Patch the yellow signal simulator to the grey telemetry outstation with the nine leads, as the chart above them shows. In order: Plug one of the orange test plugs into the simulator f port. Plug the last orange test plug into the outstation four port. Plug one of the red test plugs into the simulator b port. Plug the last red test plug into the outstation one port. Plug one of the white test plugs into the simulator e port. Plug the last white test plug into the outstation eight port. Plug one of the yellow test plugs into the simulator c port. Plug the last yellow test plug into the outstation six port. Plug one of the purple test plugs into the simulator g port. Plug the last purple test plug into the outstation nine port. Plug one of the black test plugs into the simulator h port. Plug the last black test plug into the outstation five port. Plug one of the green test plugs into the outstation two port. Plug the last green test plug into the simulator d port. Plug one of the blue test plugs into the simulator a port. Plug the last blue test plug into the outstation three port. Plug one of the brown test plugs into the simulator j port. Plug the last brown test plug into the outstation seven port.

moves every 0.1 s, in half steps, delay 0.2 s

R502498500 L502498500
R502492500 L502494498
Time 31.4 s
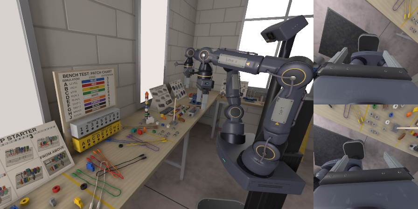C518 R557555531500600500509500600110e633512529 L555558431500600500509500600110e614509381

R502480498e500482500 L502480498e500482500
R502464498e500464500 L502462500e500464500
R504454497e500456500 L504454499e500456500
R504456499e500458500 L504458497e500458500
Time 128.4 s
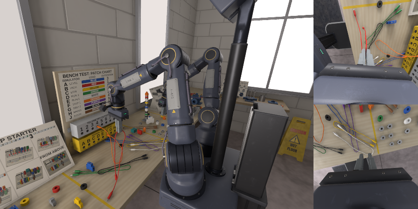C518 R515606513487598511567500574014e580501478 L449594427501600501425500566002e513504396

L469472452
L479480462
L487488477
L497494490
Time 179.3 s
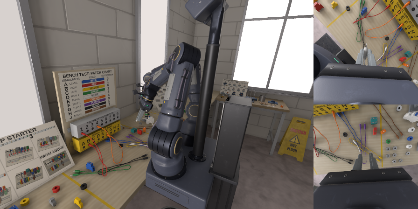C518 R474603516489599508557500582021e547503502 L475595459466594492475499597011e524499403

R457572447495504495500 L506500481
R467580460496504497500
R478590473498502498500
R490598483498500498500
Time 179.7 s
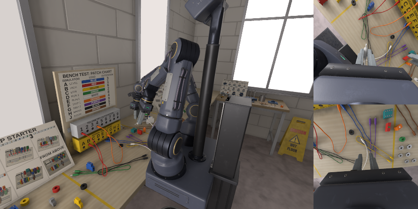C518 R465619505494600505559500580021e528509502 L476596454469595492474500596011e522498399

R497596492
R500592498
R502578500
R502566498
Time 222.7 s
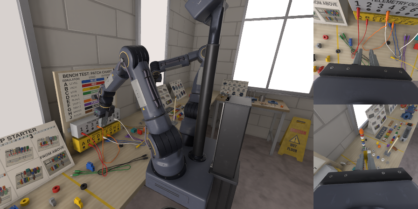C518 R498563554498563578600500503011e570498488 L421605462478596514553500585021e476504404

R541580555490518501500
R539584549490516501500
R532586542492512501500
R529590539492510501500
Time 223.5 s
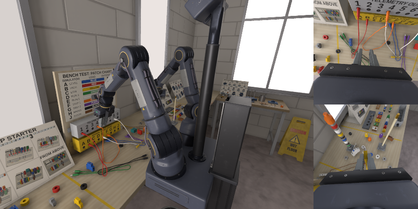C518 R512602575512572568598500483011e534501487 L421605462478596514553500585021e476504404

R514546516496504503500
R509530511498502500500
R506514503498502500500
hold
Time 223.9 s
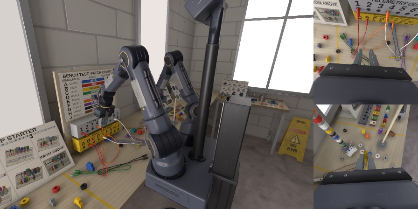C518 R514611578513574566598500480011e524507492 L421605462478596514553500585021e476504404

R502498498
hold
hold
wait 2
L511500505500490500500
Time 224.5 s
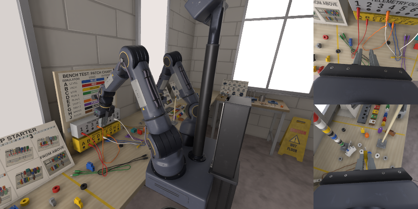C518 R514611578513575565598500480011e524507493 L421605462478596514553500585021e476504404

L520502516500480500500
L529504524500474502500e520502530
L536506530500468502500
L538506529500464502500
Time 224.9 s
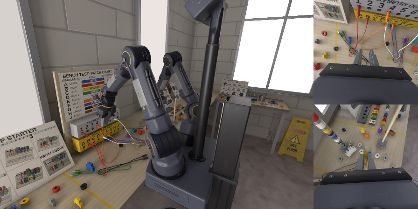C518 R514611578513574565598500480011e524507493 L425606465476596511541500591021e479504408

L538506531502462502500
L540506529500462502500
L540506529500464502500
L538504531500464502500
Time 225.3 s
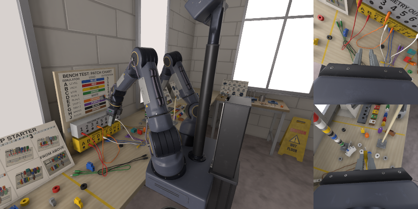C518 R514611578513574565598500480011e524507493 L433608472472596503514501599021e488506418

L538506529500464502500
L540506529500464502500
L538506529500464502500
L540506531500464502500
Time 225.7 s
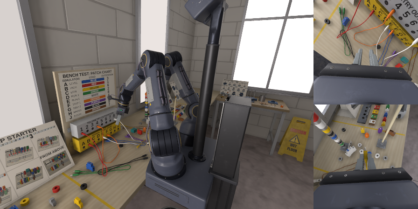C518 R514611578513575565598500480011e524507493 L442609479471596496487501599021e496509428

L540506529500464502500
L540506529500464502500
L540506529500462502500
L540506529500464502500
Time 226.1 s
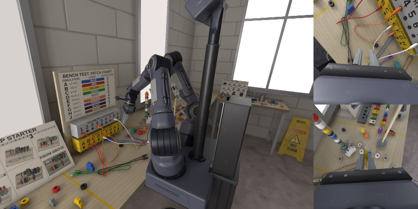C518 R515611578513575565598500480011e524507493 L450611486472595487460500592021e503515437

L540506529500464500500
L540506529498464500500
L540506529498464502500
L540506529500464502500
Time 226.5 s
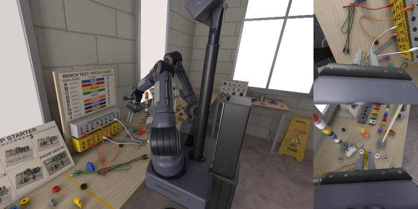C518 R515611578513575565598500480011e524507493 L459612494476595479436501577021e508522445

L540508529500464500500
L542518529498464500500
L540534527498466502500
L529564522500472502500
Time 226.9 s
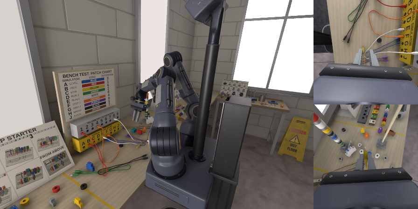C518 R514611578513575565598500480011e524507492 L469616501482594471415500553021e511530451

L518590512500484500500
L508604503
L504602499502498500500
L502588498
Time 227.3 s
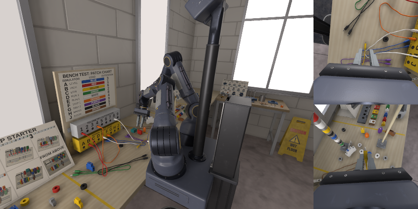C518 R514611578513575565598500480011e524507492 L473636504485594469410500544021e511542459

L499570496
L500552498
L502536498
L502516498
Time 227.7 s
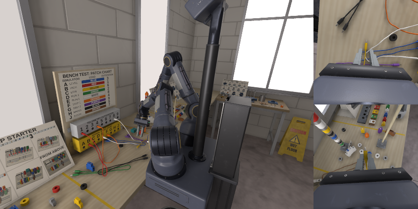C518 R514611578513575565598500480011e524507492 L473650504485594469410500543021e510552463

L499502496
hold
hold
hold
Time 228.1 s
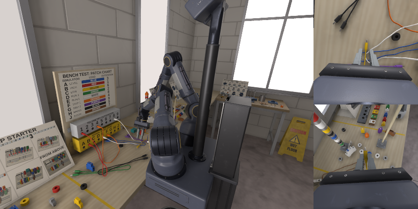C518 R515611578513575565598500480011e524507492 L473652504485594469410500544021e510553463

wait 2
L500516498498500500495
L497532496496500501500
L495538493496500503500
L497534492498500502500
L497530490
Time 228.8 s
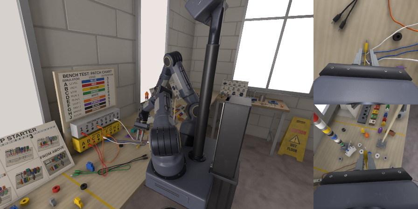C518 R514611578513575565598500480011e524507492 L472657504485593467410501544016e509558465

L497528490500500500500
L495524491
L497520490
L497516492500500500500
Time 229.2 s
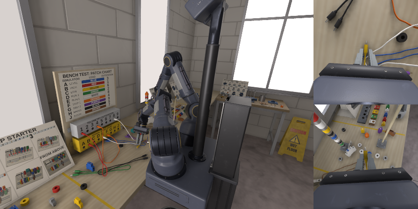C518 R515611578513575565598500480011e524507492 L471664502484593466410500543016e508562466

L499514494
L499506496
hold
hold
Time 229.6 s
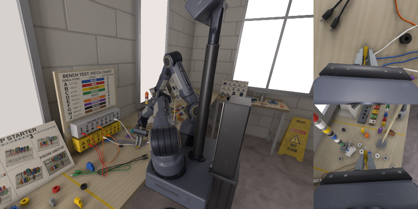C518 R515611578513575565598500480011e524507492 L471667501484593466410500543016e508564466

L502502498508500497500
L502502498513498494500
L502504500515498494500
L502502500511500494500
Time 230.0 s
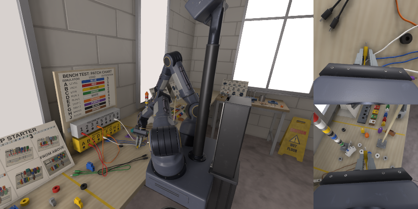C518 R515611578513575565598500480011e524507492 L471667501485594470410500543015e507561466

L502502500508500497500
hold
hold
hold
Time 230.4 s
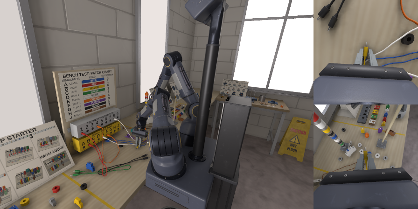C518 R514611578513575565598500480011e524507493 L471667501488596476410500543015e506558465

L502502500502500500484
hold
hold
hold
hold
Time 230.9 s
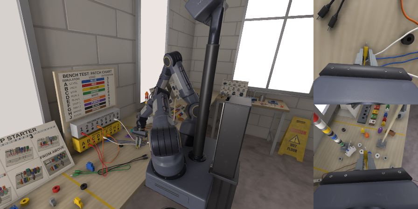C518 R515611578513575565598500480011e524507493 L471667501489596476410500543011e506558465

hold
R500496498500498500500 L500494500
R500488498500496500500 L500472500
R499476496500492500500 L500442500500502500500
R499466496502486500500 L502414500500504500500
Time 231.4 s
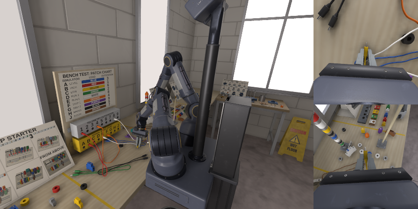C518 R514611579512575565598500481011e525507493 L471665502489597477410500543011e507556464

R500462498502484500500 L502396502500508500500
R497460496500484500500 L502390502500514500500
R498460498500484500500 L503392504500520498500
R498458498500482500500 L503390508502526498500
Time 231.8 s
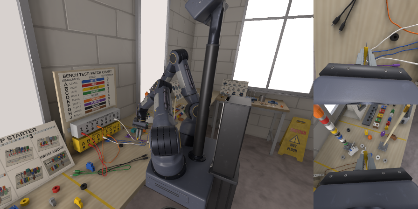C518 R514602578504575567600500494011e536502492 L471641503487597478414500550011e509542459

R497460496500482500500 L505394509502528498500
R497460496502484500500 L505394509502530500500
R497460496502484500500 L503394510502532500500
R497458496500482500500 L503392510502532498500
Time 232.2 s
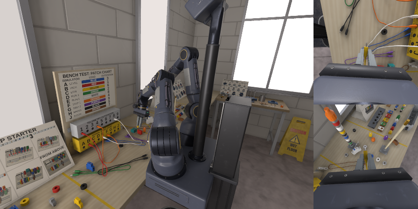C518 R513594578495574567600500507011e551499492 L472618505484597483427500568011e510529451

R493460493500482500500 L501392506502532498500e500462468
R484464482498482500500 L494396497500532498500
R467468466498480500500 L478404483500534500500
R446478442496480499500 L455430462498532502500
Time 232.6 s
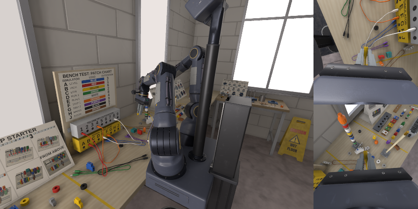C518 R510585576486575565598500521011e565499493 L471594506482598488446500584011e509520443

R430490424494480497500 L440456445497528504500
R423498419494480497500 L433472438497526506500
R425500419494482499500 L433482438497524508500
R425500419492482499500 L433486438497524508500
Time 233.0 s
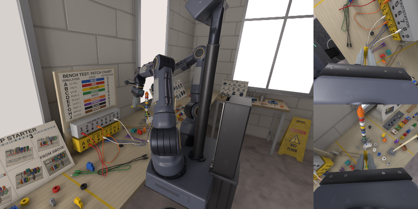C518 R497584563479577560594499534011e567499492 L459586496477597491464500593011e505511432

R425500417492482497500 L433486438499524506500
R423500417494482497500 L433488436499524506500
R423500417494482497500 L433490436499524508500
R425500419494482497500 L433488438499524508500
